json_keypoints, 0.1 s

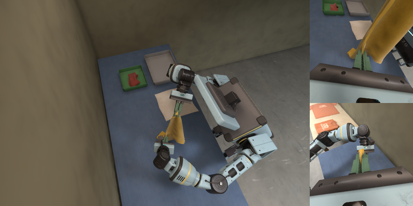R 486 7 1284, 47 67 -57, 88 -41 23, 4. L 554 33 1070, -36 -73 -58, -90 43 1, 3. Base. Camera 716 482 2179, -13 -54 -83, -96 29 -4
{"right": {"points": [430.4, -73.6, 1352.7, 475.6, 12.1, 1280.9, 497.2, 2.1, 1286.6]}, "left": {"points": [596.7, 121.3, 1138.9, 543.6, 38.1, 1069.7, 564.0, 28.3, 1069.6]}, "base": [0.0, 0.0, 0.000]}

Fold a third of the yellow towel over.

{"right": {"points": [430.2, -74.0, 1352.6, 478.5, 10.5, 1281.6, 496.0, 1.8, 1286.1]}, "left": {"points": [595.6, 122.9, 1141.2, 544.9, 39.0, 1071.2, 563.4, 30.3, 1071.2]}}
